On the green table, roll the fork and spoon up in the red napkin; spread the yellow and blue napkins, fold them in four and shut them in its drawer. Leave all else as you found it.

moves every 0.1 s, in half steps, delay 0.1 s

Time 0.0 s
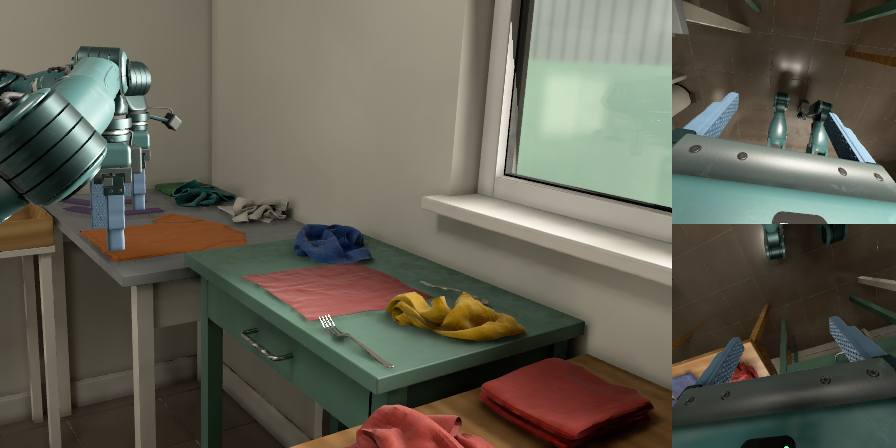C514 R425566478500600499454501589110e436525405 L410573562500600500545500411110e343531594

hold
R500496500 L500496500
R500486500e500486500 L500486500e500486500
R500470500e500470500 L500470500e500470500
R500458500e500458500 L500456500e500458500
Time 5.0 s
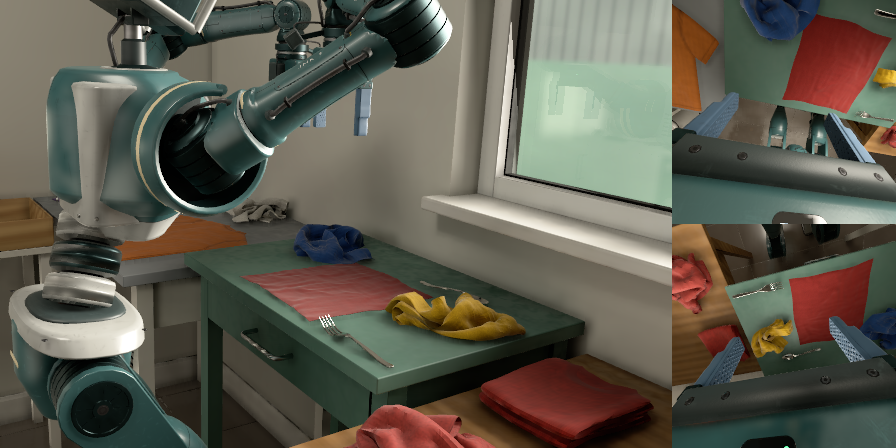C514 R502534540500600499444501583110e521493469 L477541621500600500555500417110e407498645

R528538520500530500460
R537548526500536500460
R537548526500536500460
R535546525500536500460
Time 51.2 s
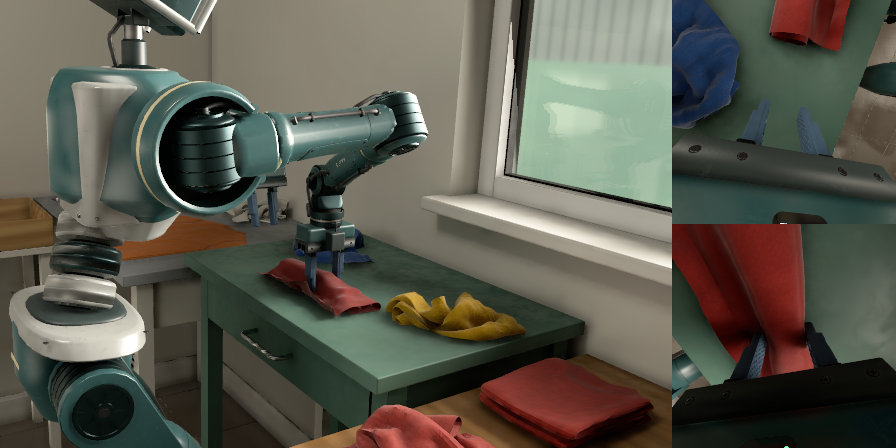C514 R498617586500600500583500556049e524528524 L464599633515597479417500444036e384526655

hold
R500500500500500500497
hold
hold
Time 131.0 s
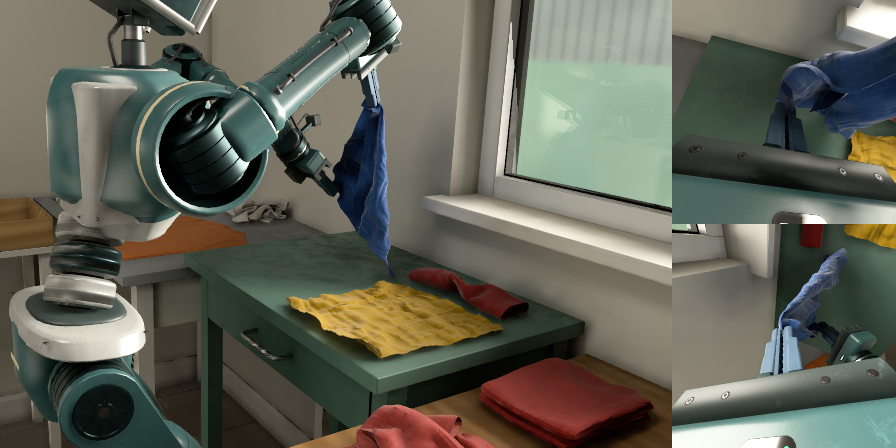C514 R519528614525589538454545424002e511491519 L501577629561570537551501414001e408514652

R503508497493482490500 L480476528496534509500e422492506
R503508497493480490500 L481476531498534510500
R503510497493478490500 L481474531498534510500
R505512498493478490500 L482476534499534511500
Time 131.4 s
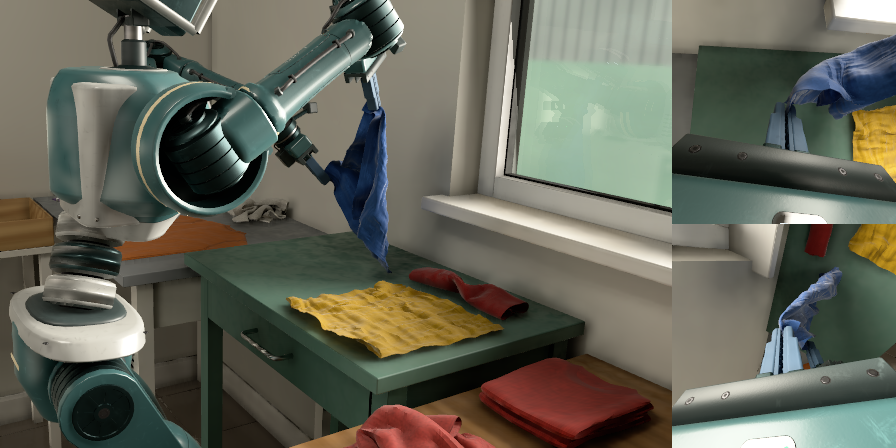C514 R520529613526589537465544417002e511492519 L497572634563574522532501405001e396513653

R505512498492480490500 L485476537499534511500e458522505
R507512499492480490500 L487476538499534511500e472522504
R506512501491480491500 L487476538500534509500e479512502
R507512499493478492500 L489474534500536509500
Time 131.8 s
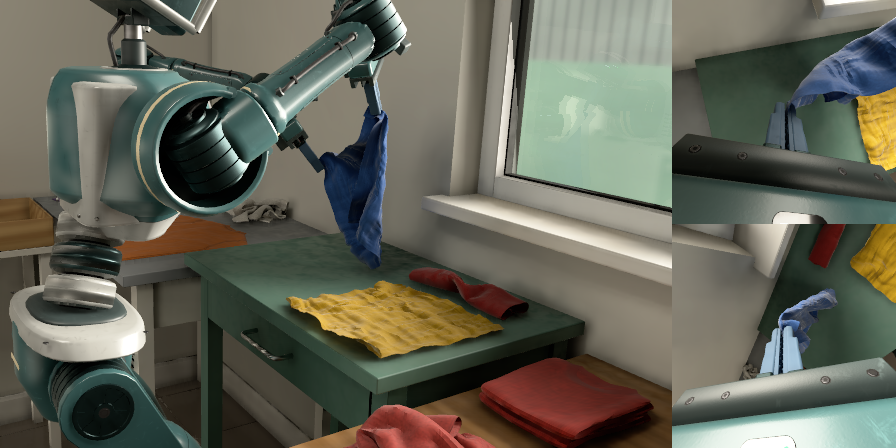C514 R521532613526589536484541410002e512493519 L494566643561579505506501400001e386516653

R505512498493478490500 L490474531500534509500
R507510499493480490500 L494474528499534511500
R506510501492480490500 L495474524499534511500
R506510501492478490500 L495472520502534510500
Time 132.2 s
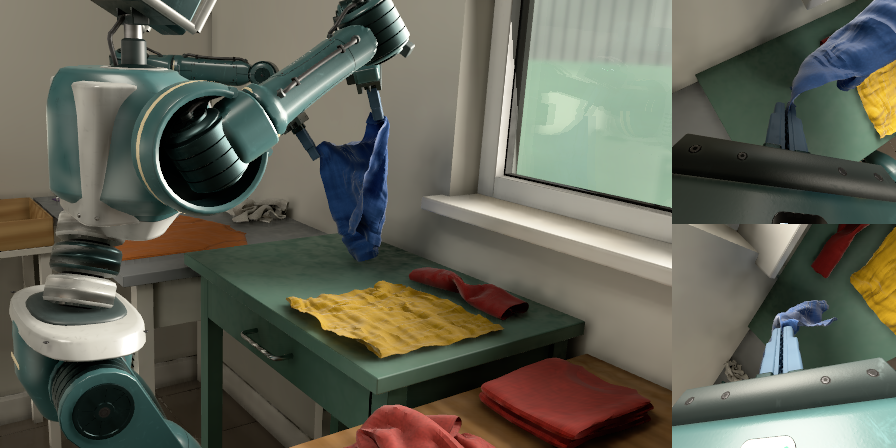C514 R523534613527590535500537407002e513494519 L492561650555583490482500402001e387517653

R504508500492480490500 L496472518512530508500
R505506498493480492500 L500472520520524505500
R505508498493480492500 L500472520525522503500
R507508499493480492500 L500472520527520504500
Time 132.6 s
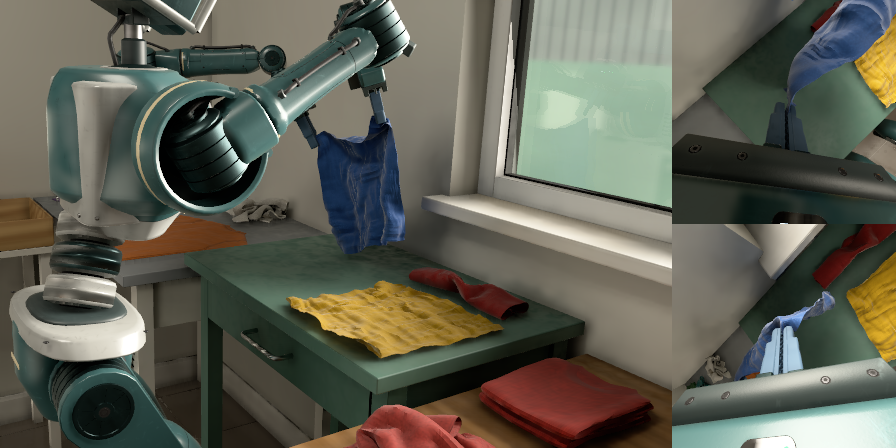C514 R524536613527590534517531406002e514495519 L491555654548587488462508408001e390514653

R504506500491480491500 L501472518527520504500e512476492
R504506500491482491500 L503470517525520503500
R504506500492482490500 L501470516524520505500
R504506500492480490500 L501470516524520505500
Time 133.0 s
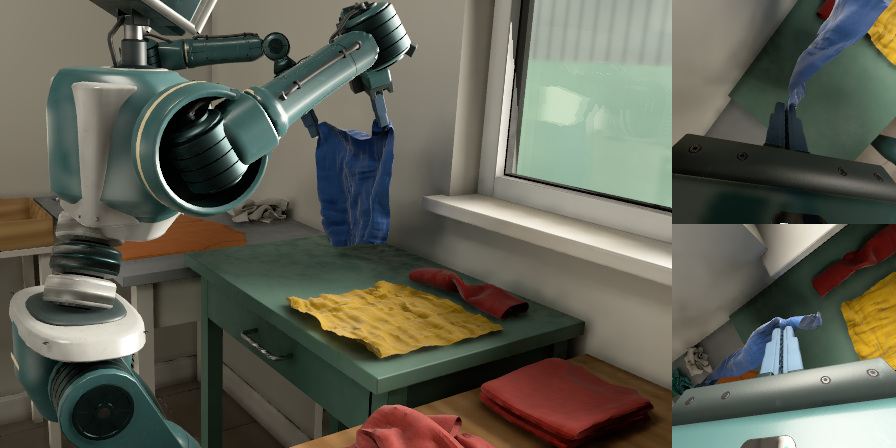C514 R525537612528590532531523408002e514496520 L492549658545589497449523417001e393510652

R504506500491480491500 L504468515527520504500
R504504500493480492500 L504468515527520504500
R504504500493480492500 L505470513527520504500
R504504500493482492500 L507472510522518504500
